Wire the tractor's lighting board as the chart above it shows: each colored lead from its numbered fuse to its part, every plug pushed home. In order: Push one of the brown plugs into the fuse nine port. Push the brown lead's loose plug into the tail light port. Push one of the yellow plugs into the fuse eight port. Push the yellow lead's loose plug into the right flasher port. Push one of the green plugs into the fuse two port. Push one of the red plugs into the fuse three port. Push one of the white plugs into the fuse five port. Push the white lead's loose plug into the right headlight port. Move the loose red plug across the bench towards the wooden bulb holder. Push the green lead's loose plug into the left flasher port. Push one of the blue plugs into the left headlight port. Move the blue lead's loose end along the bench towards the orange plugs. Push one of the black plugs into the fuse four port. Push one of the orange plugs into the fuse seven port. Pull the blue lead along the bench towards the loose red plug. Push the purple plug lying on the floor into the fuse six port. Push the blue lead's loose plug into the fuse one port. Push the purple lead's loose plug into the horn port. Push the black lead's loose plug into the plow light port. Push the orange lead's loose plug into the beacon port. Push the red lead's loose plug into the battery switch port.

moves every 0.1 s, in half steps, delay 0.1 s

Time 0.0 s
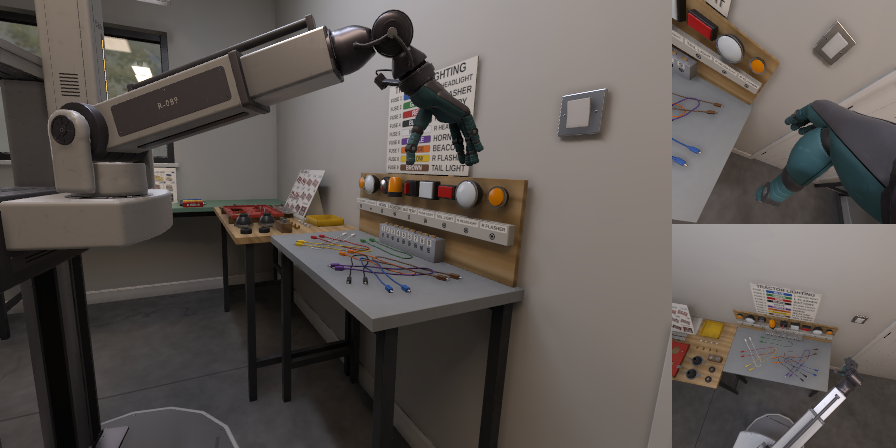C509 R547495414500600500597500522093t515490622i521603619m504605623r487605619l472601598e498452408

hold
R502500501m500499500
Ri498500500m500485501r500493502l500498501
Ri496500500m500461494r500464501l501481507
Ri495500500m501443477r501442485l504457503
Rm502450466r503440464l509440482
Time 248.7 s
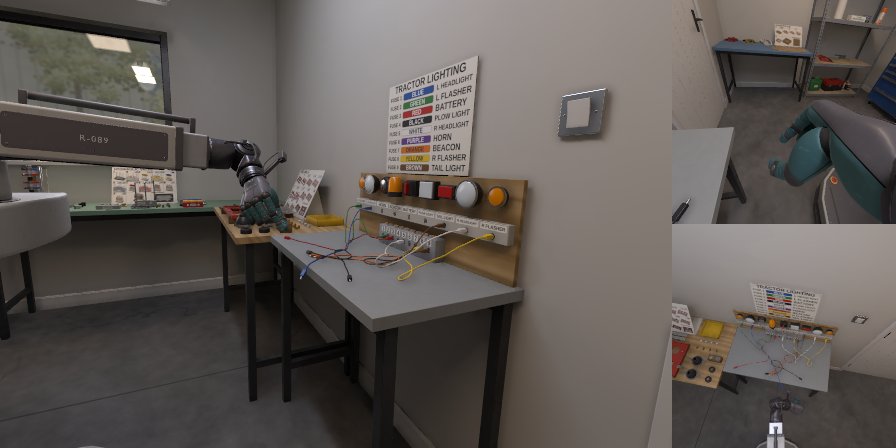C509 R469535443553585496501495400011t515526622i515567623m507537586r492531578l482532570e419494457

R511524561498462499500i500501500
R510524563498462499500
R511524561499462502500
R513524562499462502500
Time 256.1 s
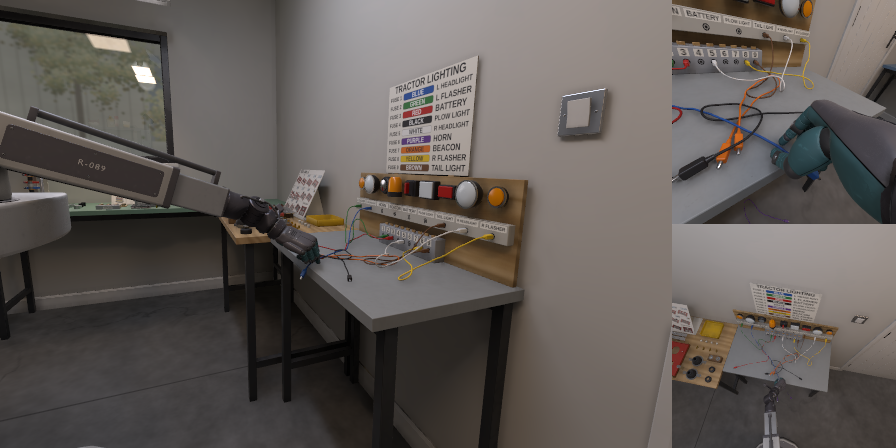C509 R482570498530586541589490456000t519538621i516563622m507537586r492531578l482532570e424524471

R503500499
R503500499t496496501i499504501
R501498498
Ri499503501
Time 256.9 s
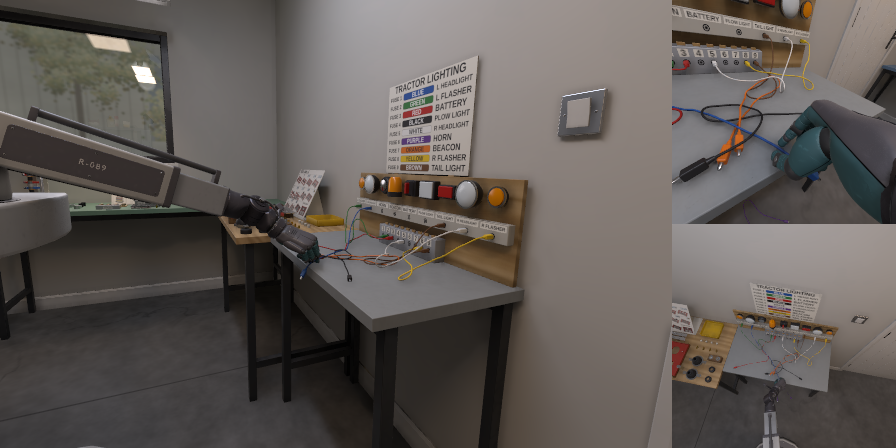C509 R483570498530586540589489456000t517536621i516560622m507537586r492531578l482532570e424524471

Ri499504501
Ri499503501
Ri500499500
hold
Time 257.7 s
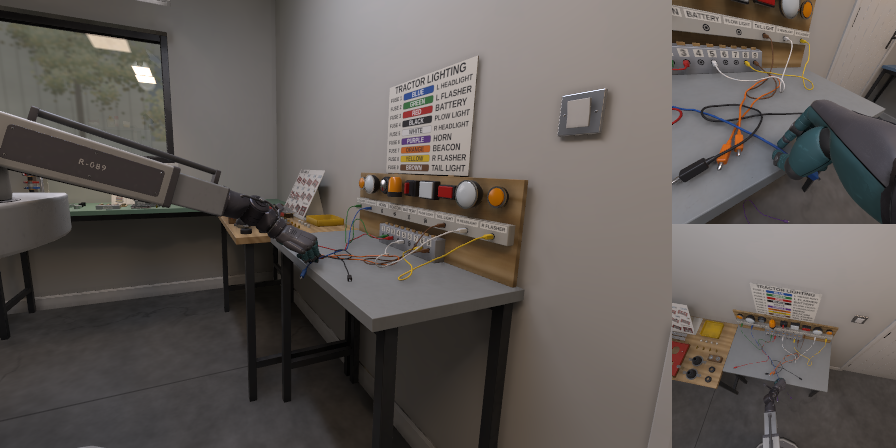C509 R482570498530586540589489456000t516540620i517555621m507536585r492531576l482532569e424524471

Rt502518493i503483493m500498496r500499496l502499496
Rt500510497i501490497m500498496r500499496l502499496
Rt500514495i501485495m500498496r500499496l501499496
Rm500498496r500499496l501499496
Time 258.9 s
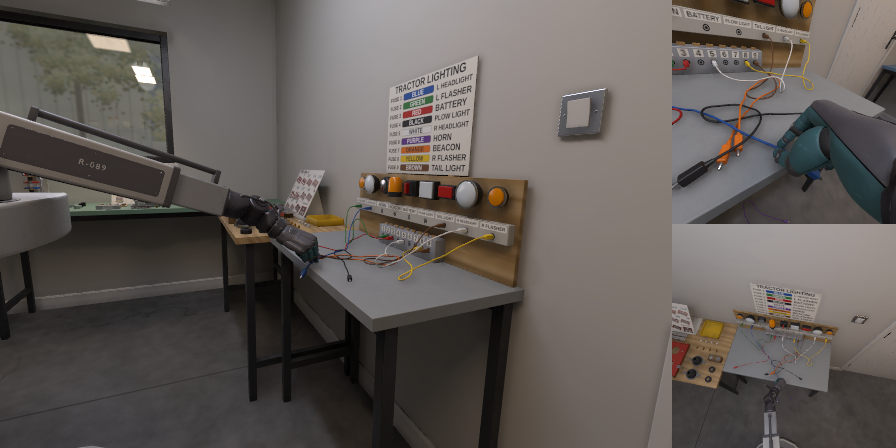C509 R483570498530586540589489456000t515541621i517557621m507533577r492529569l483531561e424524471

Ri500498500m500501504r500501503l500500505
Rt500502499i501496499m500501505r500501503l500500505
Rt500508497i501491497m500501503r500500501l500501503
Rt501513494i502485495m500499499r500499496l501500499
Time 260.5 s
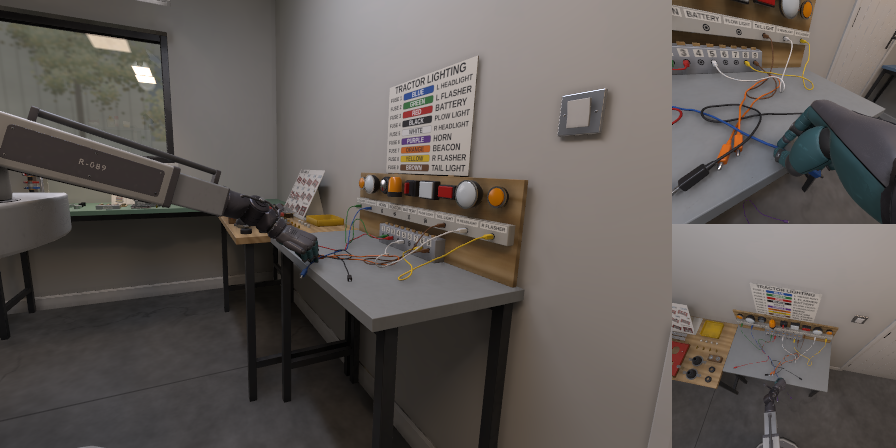C509 R483569498530586540589489456000t516542621i518557621m507533570r492528564l483531556e424523471

R504486501t501516493
R506484502i503481493
R509482501t502517492
R509482501t502518492i503480492
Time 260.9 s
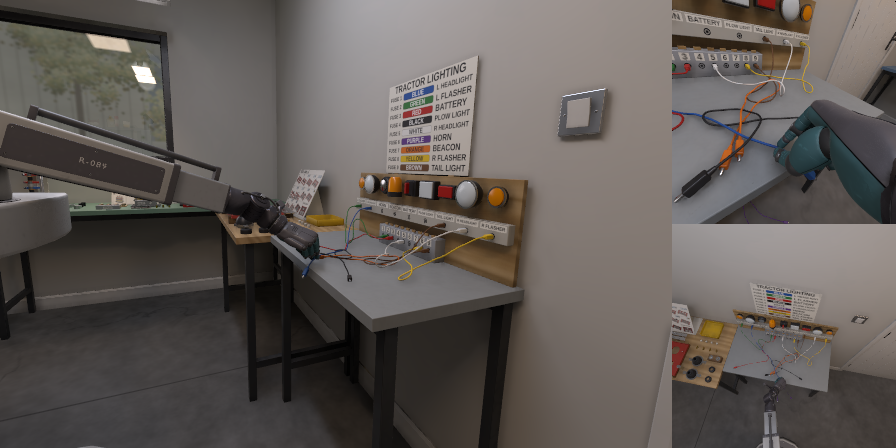C509 R483567499530586540589489456000t516542621i517557621m507533570r492528564l483531556e425522471

Rt501519491i502479491
R503496499t501519491i502478491
Rt500520490
Rt501521490i502477490
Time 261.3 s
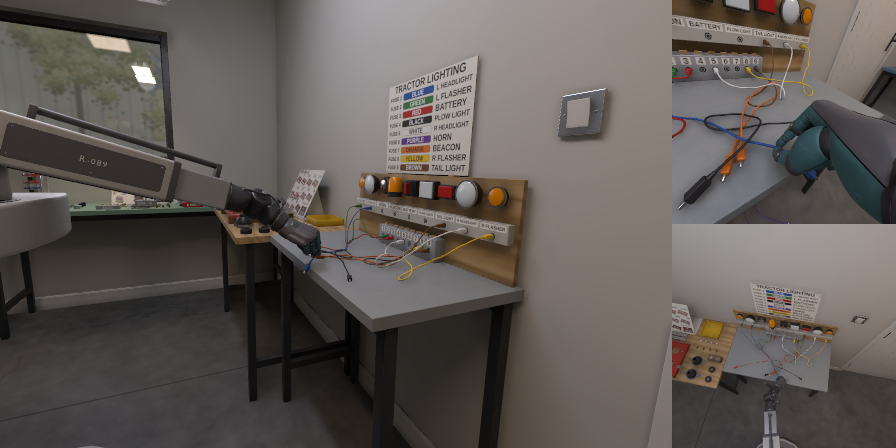C509 R484565499530586540589489456000t516542621i517557621m507533570r492528564l483531556e426520472

Rt503521489
Rt503522489i505476490
Ri505475489
R501500496t503523488
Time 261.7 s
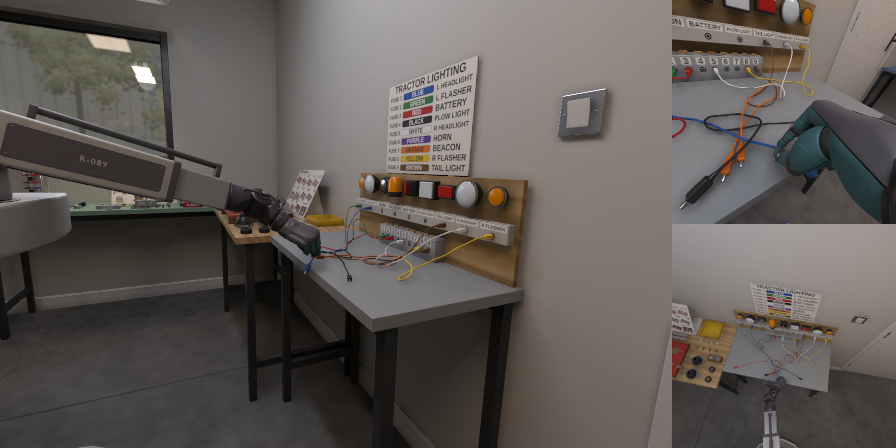C509 R484565499530586540589489456000t515542621i517556621m507533570r492528564l483531556e426519472

Ri505474488
R501500498t503524487i505473488
Rt503525486i505473487
Rt504526486i506472487
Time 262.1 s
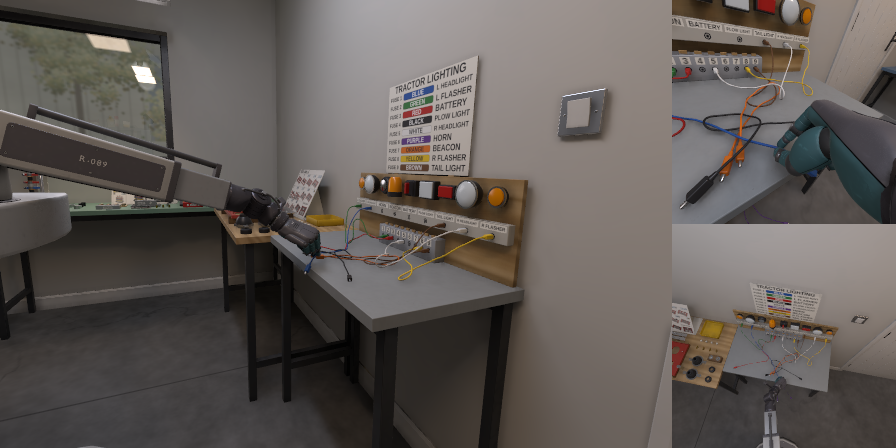C509 R484565499530586540589489456000t515542621i517556621m507533570r492528564l483531556e426520471

Ri506471486
Rt504527485
Ri506470485
R501498498500496500500t504528484
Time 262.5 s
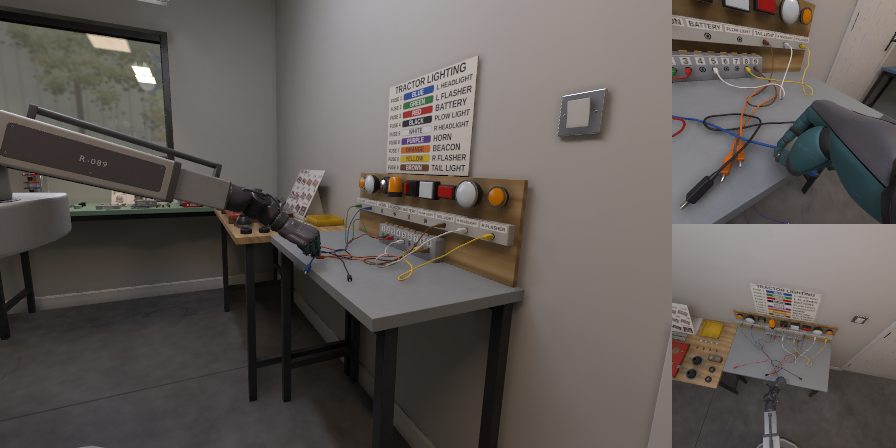C509 R484565499530586540589489456000t515542621i517556621m507533570r492528564l483531556e426520471

R504494498500490500500i506469484
R504490498500484500500t504529483i506468484
R504490498500482500500i507468483
R504490498498482499500t505530482i507467483r500501499
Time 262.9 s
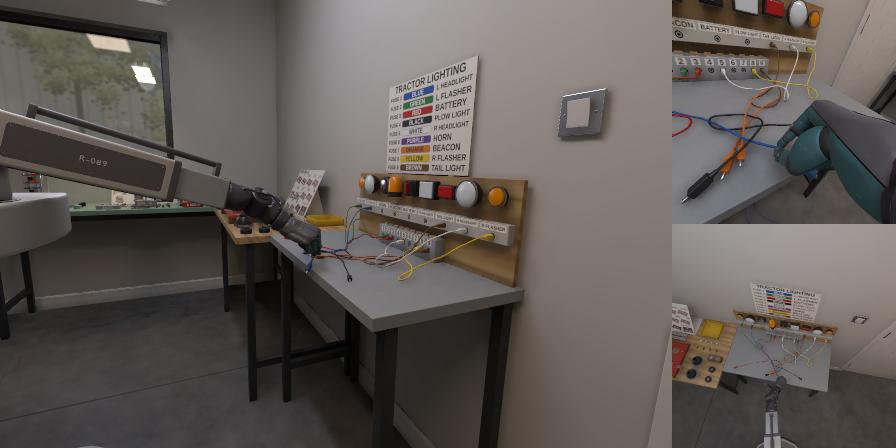C509 R484563499527586542592489464000t516542621i517556621m507533570r492528564l483531556e426519469

R507488497498480499500t505531481i507466482
R509488497500478500500
R512490496499478502500t505532480i507465481
R514492497497476501500i507465480
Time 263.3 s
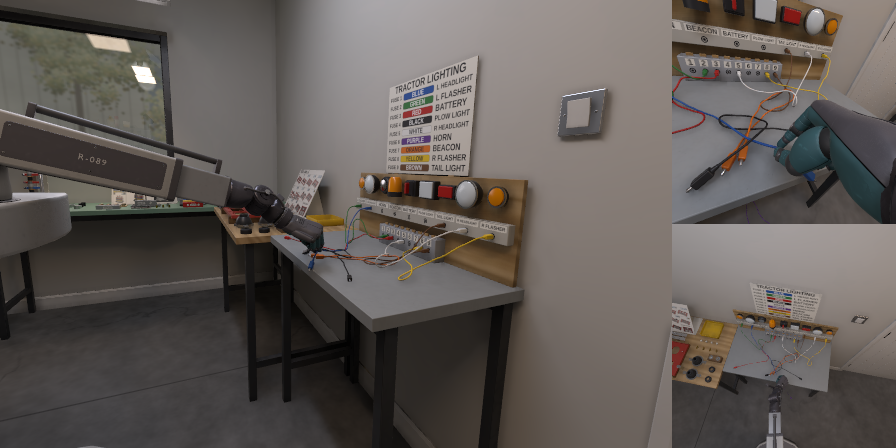C509 R485561499520587545597489478000t515543621i517556621m507533570r492529564l483531556e428517465

R516492499498476499500t505533480
R517492497498474499500
R519494496500472500500
R519498496500472500500i507464480
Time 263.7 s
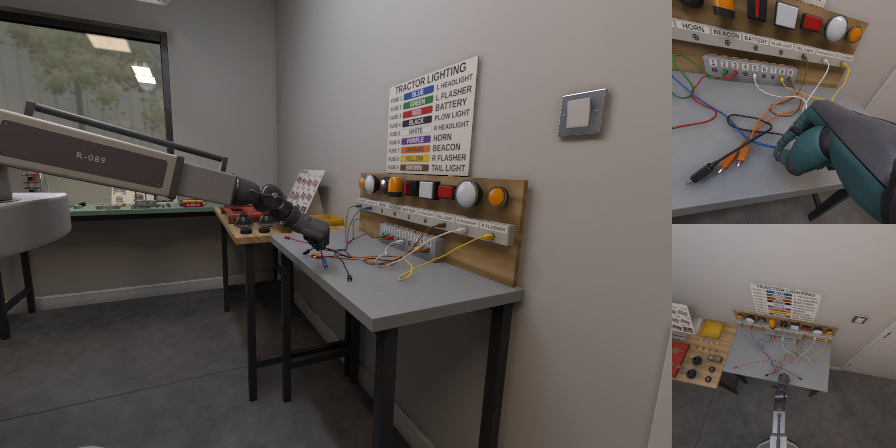C509 R488560499511588547599488499000t516543621i517556621m507533570r492529564l483531556e436515459

R519500496498472499500
R518500498498472499500
R520500499498470499500
R521502498498470499500
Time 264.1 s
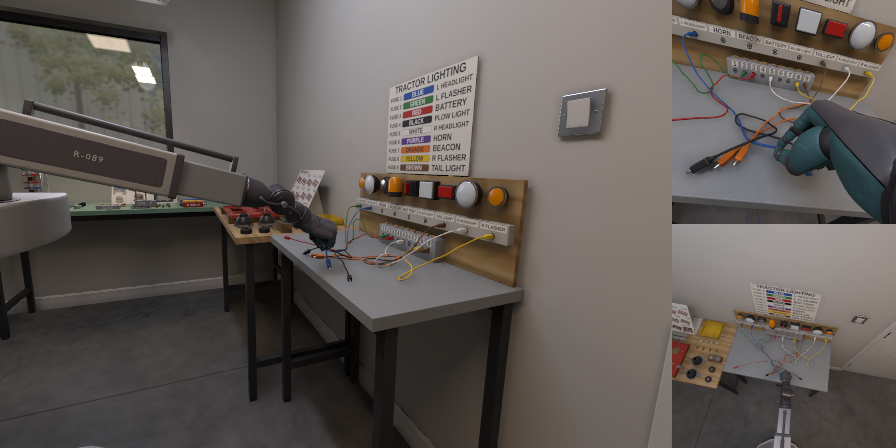C509 R491560499503588547598488517000t516543621i517556621m507533570r492529564l483531556e442515455

R521504498497470501500
R520506499497470501500
R519506501498470499500
R518506498500470500500
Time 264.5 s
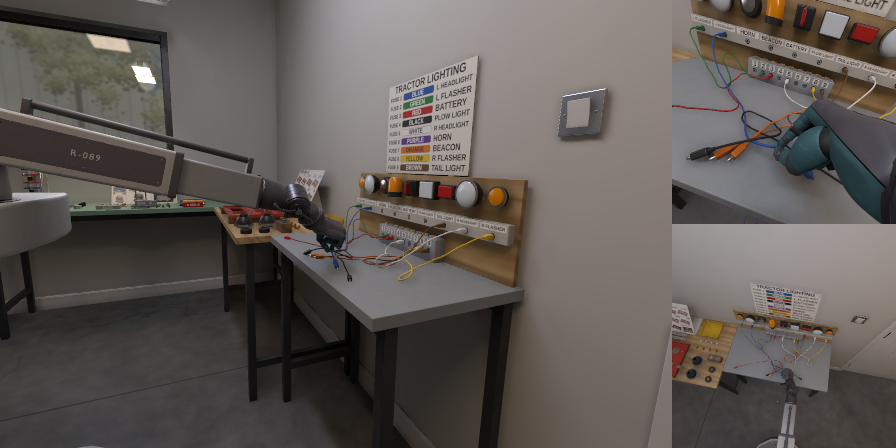C509 R495561499493589545591488539000t516543621i517556621m507533570r492529564l483531556e452516452

R518508498500470500500
R517508500498470499500
R517510500498470499500
R514510500497472501500
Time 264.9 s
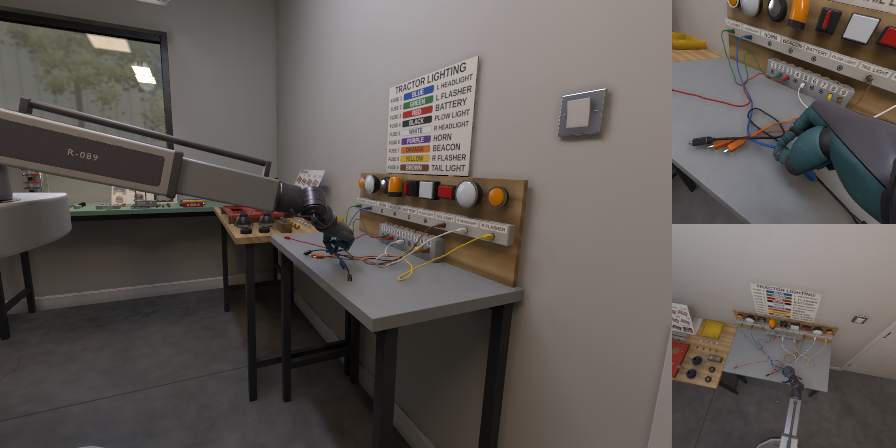C509 R498563499484590541581488558000t516543621i517556621m507533570r492529564l483531556e463517449

R514512500499472502500
R513510499500472500500
R513512499498474499500
R510512500497476501500
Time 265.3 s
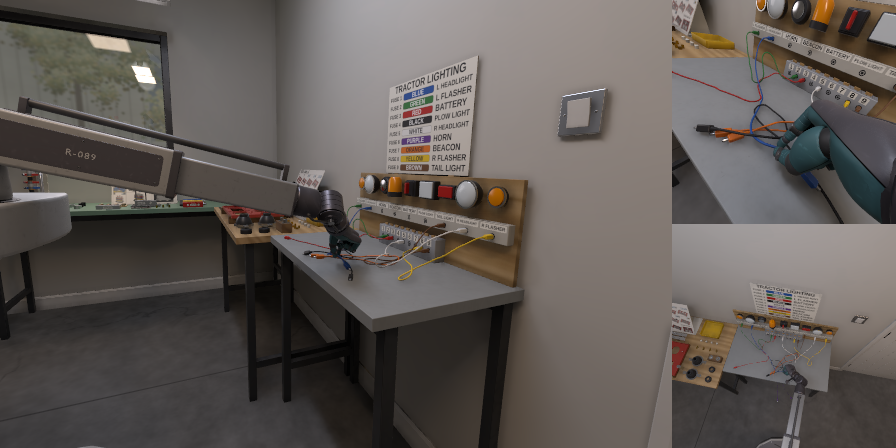C509 R501565499475590536565488575000t516543621i517556621m507533570r492529564l483531556e476520449

R507510500499476502500
R507510500500478500500
R507510500498480499500
R506510499497480501500
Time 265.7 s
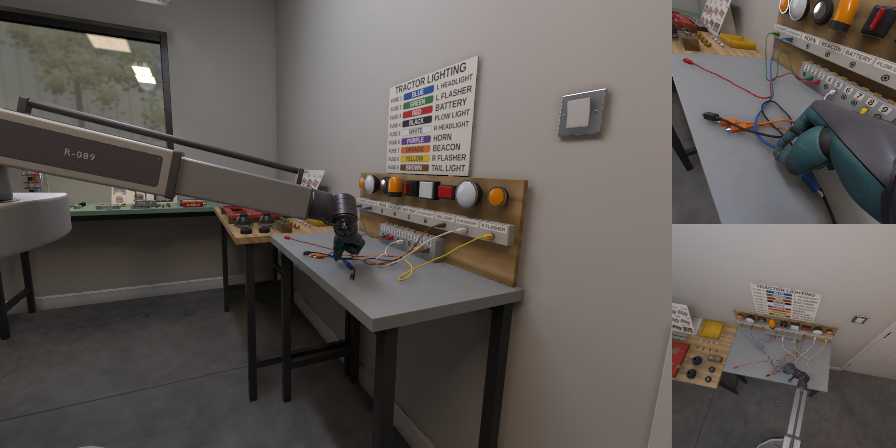C509 R502568500470591530552489585000t516543621i517556621m507533570r492529564l483531556e483522450

R504508501499482502500
R503508499500484500500t503525485i506471486m500500502r499500501l501500502
R503508499500486500500t500505496i501491497m500501510r499501505l500500505
R501504498500490500500t499487501i499508502m500503513r499502512l500500510
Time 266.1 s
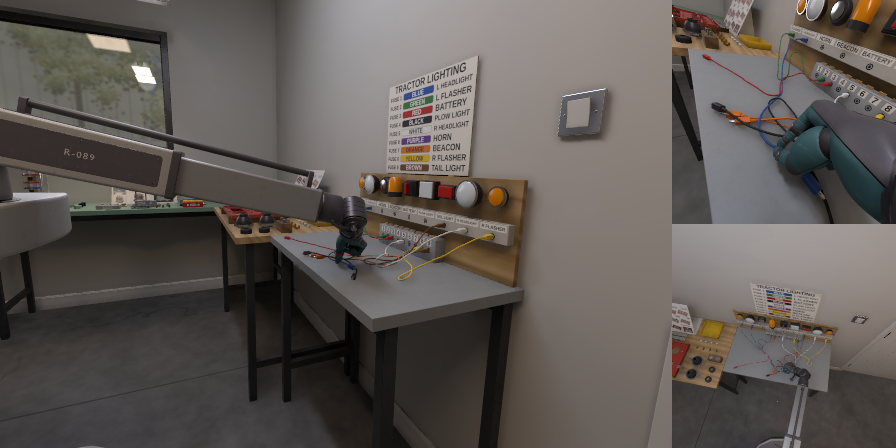C509 R502570500467591525541490591000t516542621i517556621m507533573r492529566l483531558e489523451

R501500498t498484501i498512502m500501507l500502512
Rt498483501i498515502m500501503r500501507
R501498498t498485501i499508501m500502505r500501503
Rt498487501i500502500m500501503l500501502
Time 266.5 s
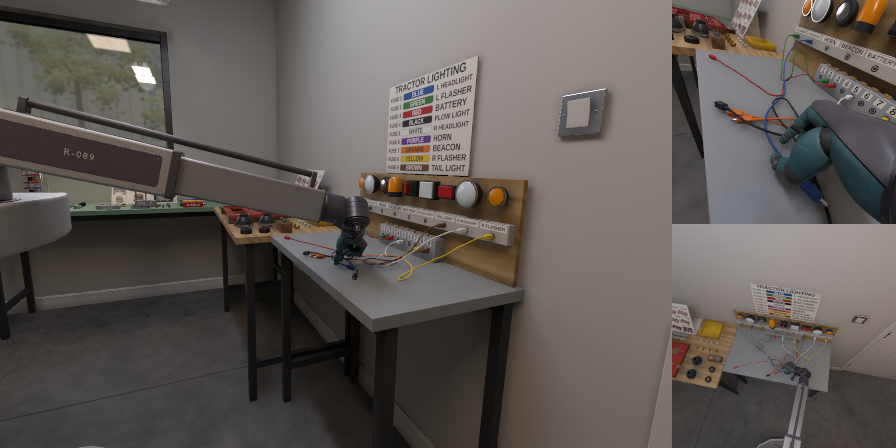C509 R502569500466591525539490591009t516528621i515570623m507535582r492531577l482532569e489523451

Ri500499500m500501503l500500502
R500492500m500501502
R501480498t498495501l500500501
R507464486t499502501
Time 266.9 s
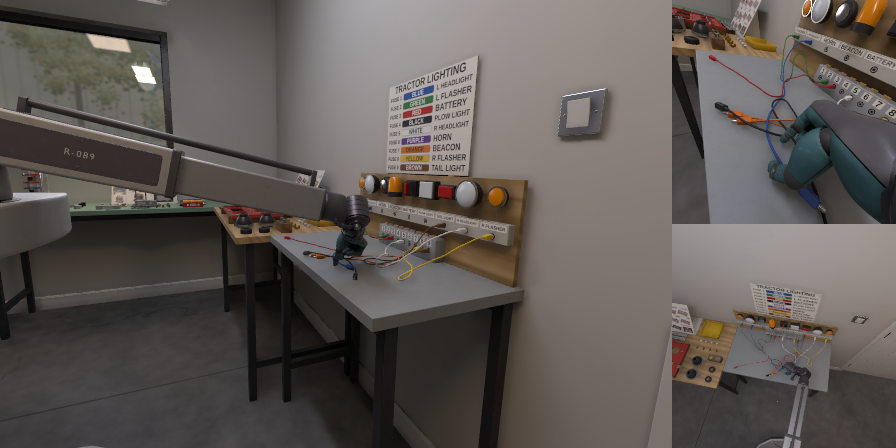C509 R502568500466591525539490591017t515520622i515569623m507536586r492532578l482532570e489522451

R517452473t500506500
R519460469t501506500
R517478473t501504500
R513492482
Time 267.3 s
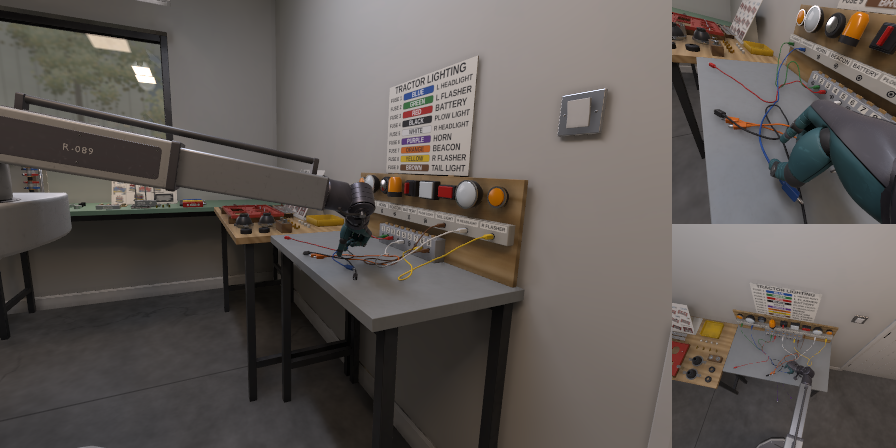C509 R506560494466591525539490591012t515526622i515569623m507537586r492532578l482532570e492515446

hold
hold
hold
hold
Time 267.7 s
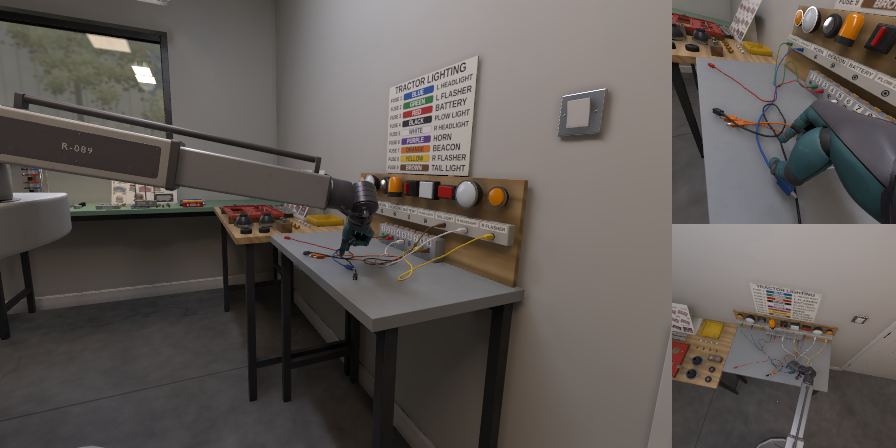C509 R506560493466591525539490591011t515527622i515569623m507537586r492532578l482532570e493514446

R498482496
R492464490500502500500
R478444475501504503500
R465436463504506505500
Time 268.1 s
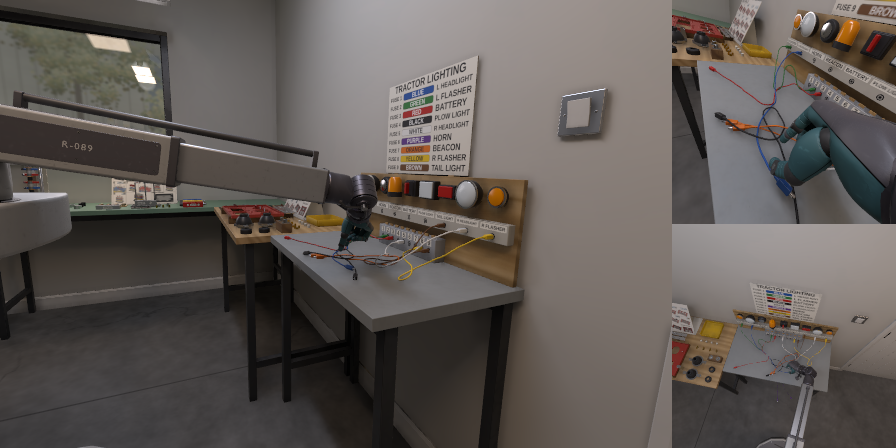C509 R504553491466591525541490591011t515527622i515569623m507537586r492532578l482532570e490508443

R457432453505508506500
R455438449504510508500
R462448457503508507500
R471462468504506505500
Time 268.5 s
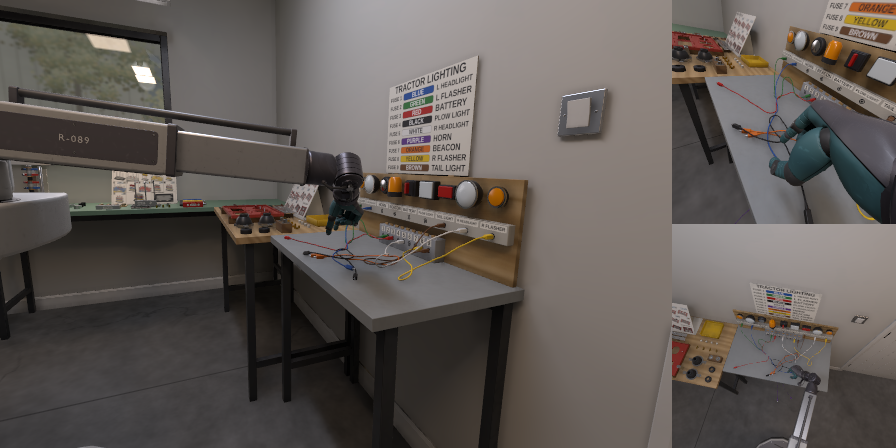C509 R495540482464588530547489588011t515527622i515569623m507537586r492532578l482532570e480498434

R484478481
hold
hold
hold
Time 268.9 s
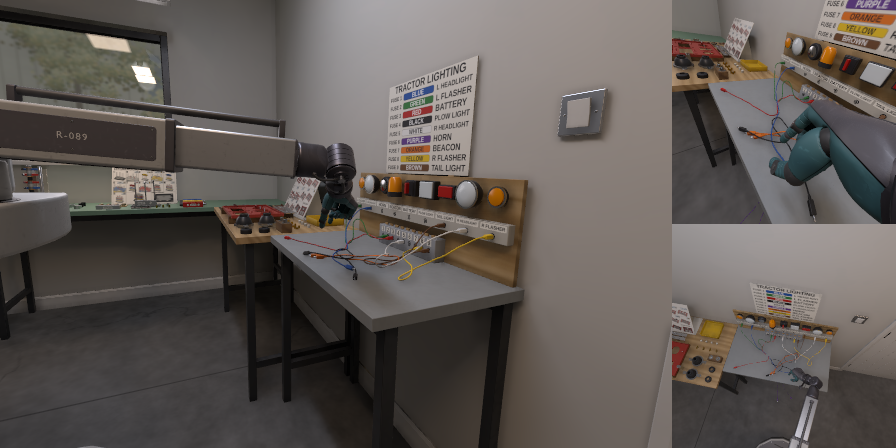C509 R493537480464588532549489587011t515527622i515569623m507537586r492532578l482532570e477496431

hold
B503505500
B508516500
B515527499
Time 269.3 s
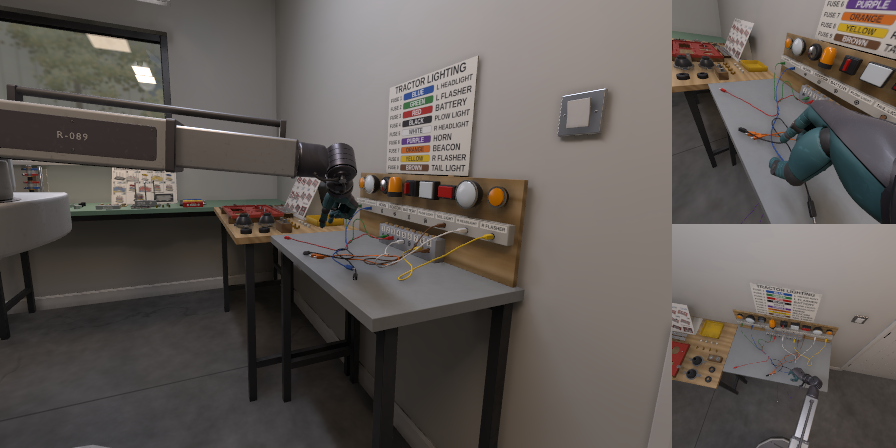C509 R493537481464587532548489587011t515527622i515569623m507537586r492532578l482532570e478496432

B520537499
B525545499
B528552498
B530556498
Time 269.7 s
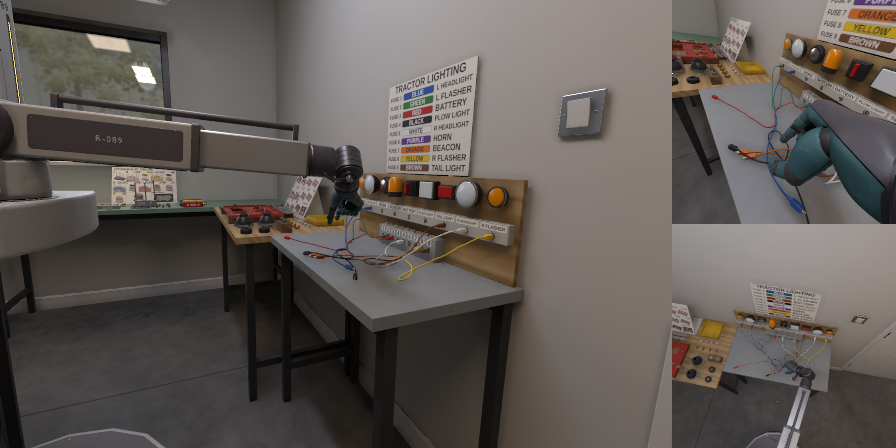C509 R500537502464588532549489587011t515527622i515569623m507537586r492532578l482532570e484496453

B531558498
B531556498
B529553499
B525547499
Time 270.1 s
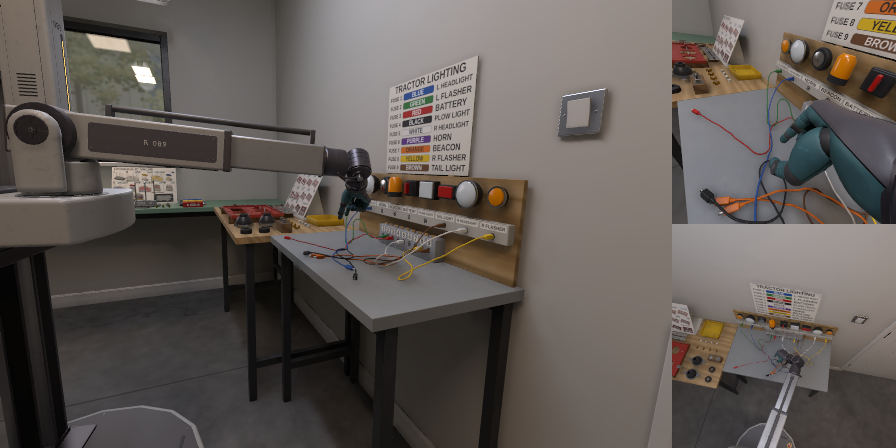C509 R507537524464588532549489586011t515527622i515569623m507537586r492532578l482532570e490496473

B520538499
R499496494500500500500 B516529499
B510518499
hold
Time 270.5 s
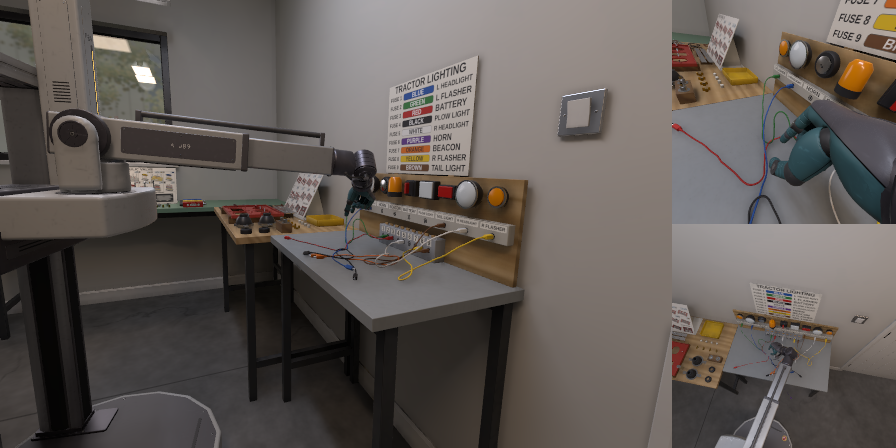C509 R513537541464588531549490586011t515527622i515569623m507537586r492532578l482532570e496496492

hold
hold
hold
hold
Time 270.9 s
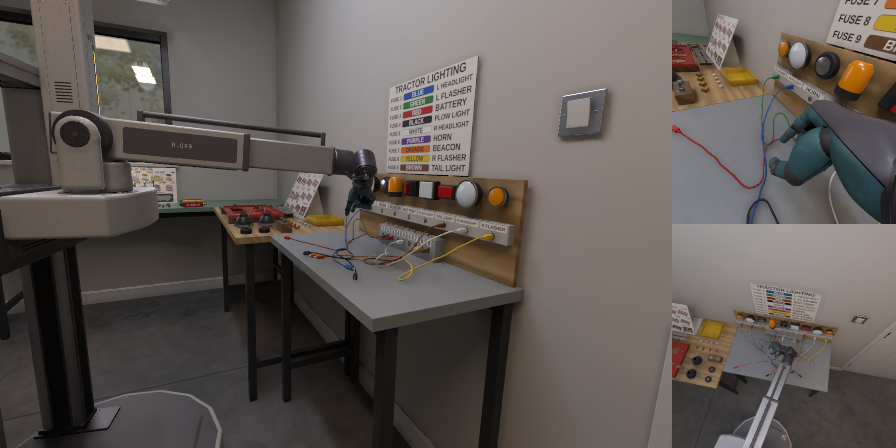C509 R512537540464588532549489586011t515527622i515569623m507537586r492532578l482532570e496496492

hold
hold
R488508486502502501500
R472516473502506504500
R458524459503508507500
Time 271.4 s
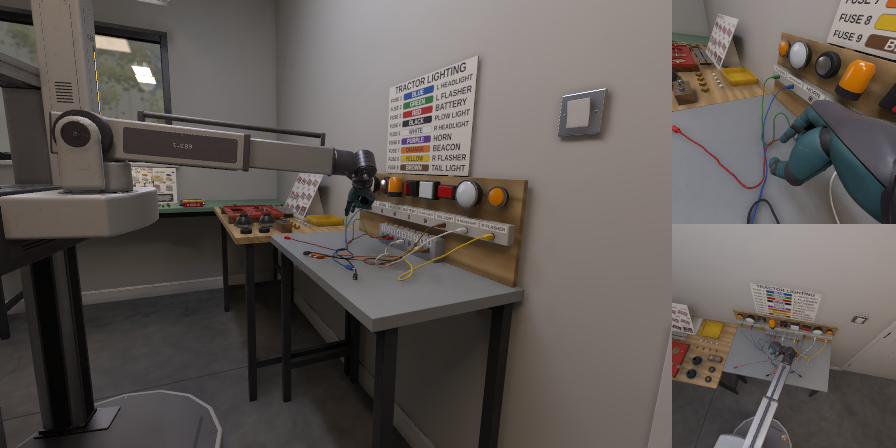C509 R512538540464587532550489586011t515527622i515569623m507537586r492532578l482532570e495497492

R446530448504510508500
R439536441504510508500
R437536439504510508500
R439536441504510508500
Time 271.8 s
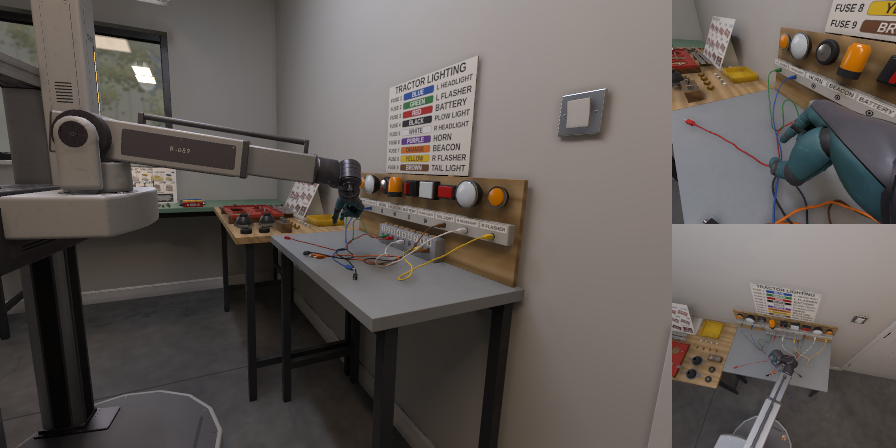C509 R499545528462584538557489581011t515527622i515569623m507537586r492532578l482532570e479505478

R441538442504510508500
R444542444504510508500
R448546449504508508500
R457546460503506507500
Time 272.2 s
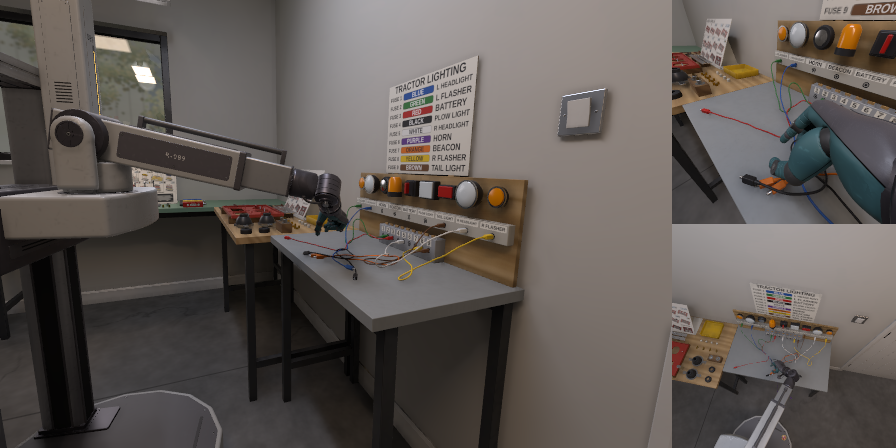C509 R488552518461581544563489577011t515527622i515569623m507537586r492532578l482532570e468511469

R470542469501506506500
R484534481502504504500
R494524491
R499514497499500502500
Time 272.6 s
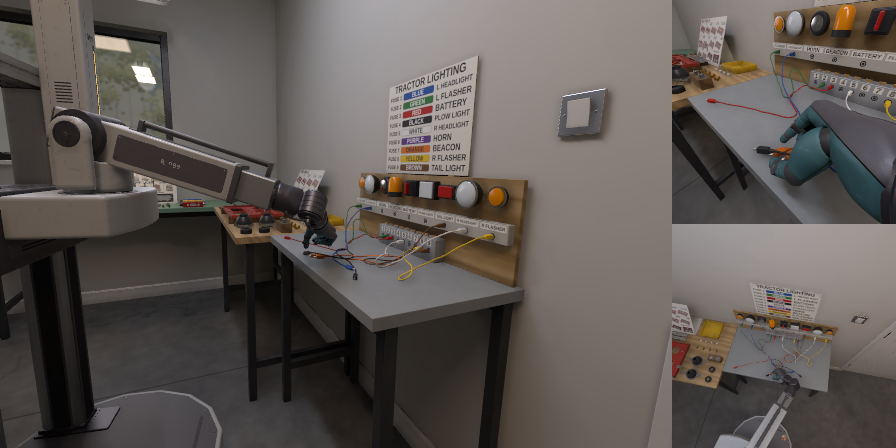C509 R480561511460578548567490573011t515527622i515569623m507537586r492532578l482532570e461520463

hold
hold
hold
hold
hold
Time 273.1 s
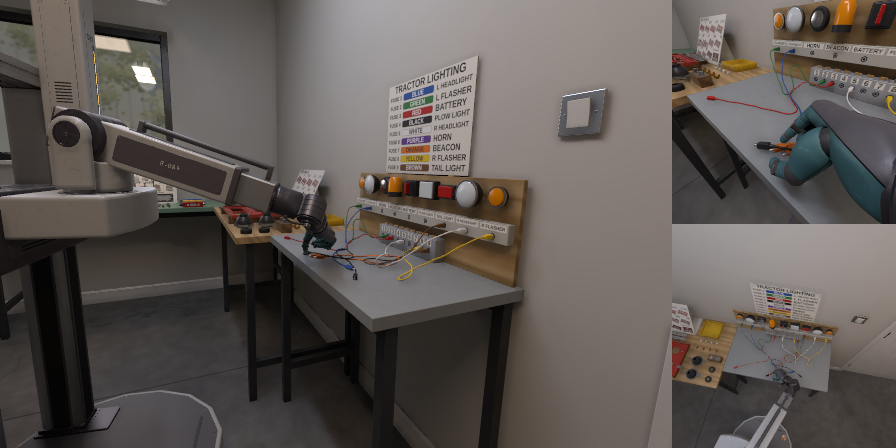C509 R480562511460578547567491573011t515527622i515569623m507537586r492532578l482532570e461520463

R502500501
hold
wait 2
R495504521
R489510541t500502500i500497500
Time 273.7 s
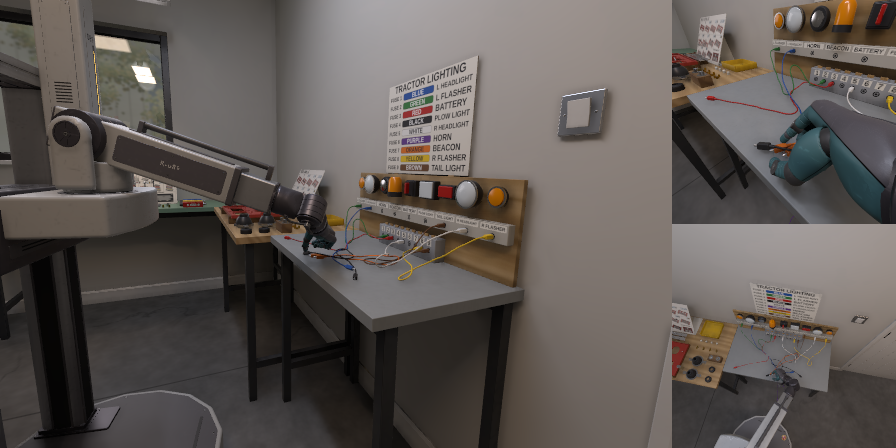C509 R480562511460578547567491573011t515527622i515569623m507537586r492532578l482532570e461520463

R488518542501502498500t500505500i501494499
R490524535t500505500i501494499
R494528523t500505500
R496528512t500505500i500501501
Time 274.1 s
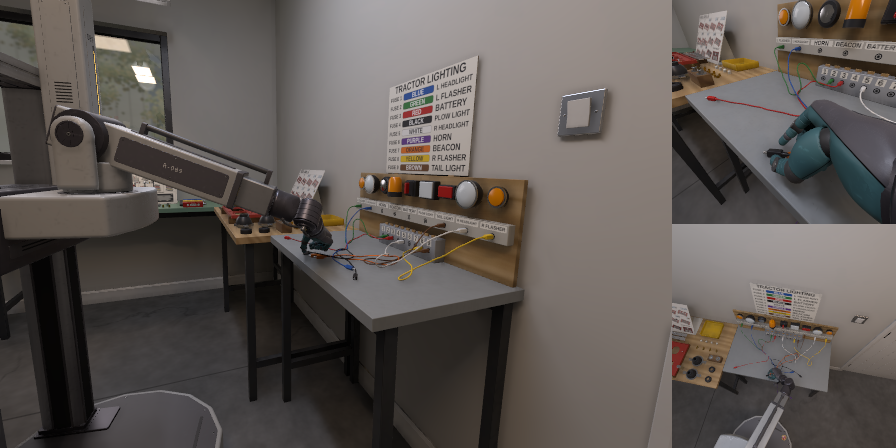C509 R477567520460578548568490573003t515532622i516562622m507537586r492532578l482532570e458524471

R501518503t500505500
R501508498t500504500
R501504498t499504500i500498500
Rt499503500i500495499
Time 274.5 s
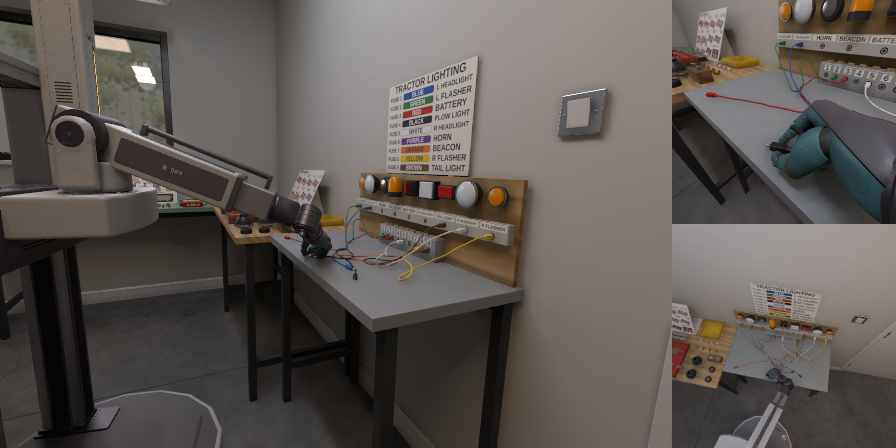C509 R477569521461578548568490573000t516537622i516564622m507537586r492532578l482532570e458526471

hold
Rt500506497i501494499m500499500
R502502501502500501500t501520491i503481494m500498497r500499496l501500497
Rt503531482i506468486m500498496l502499496
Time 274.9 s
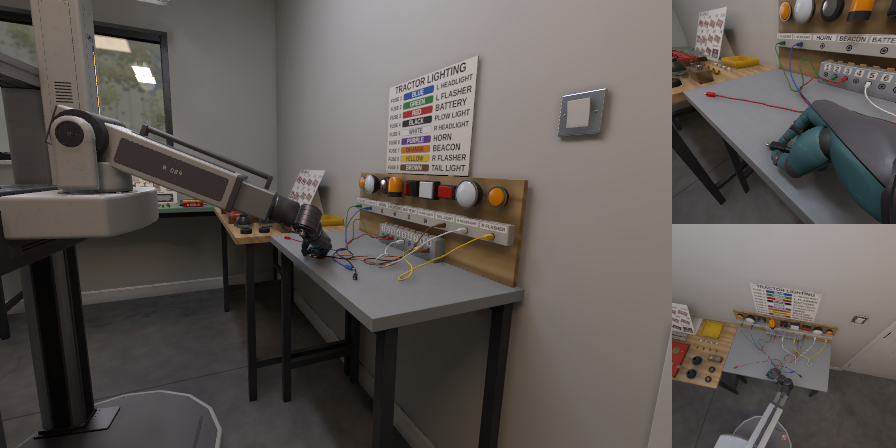C509 R477569521461578548568490573000t516538622i516562622m507536586r492532578l482532570e458526471

Rt503526486i505473489m500498496r500499496
Rt501518492i503483495m500498496r500499496l502500496
Rt501515494i502486496m500498496r500499496l501499496
R501494498m500498496r500499496l501499496
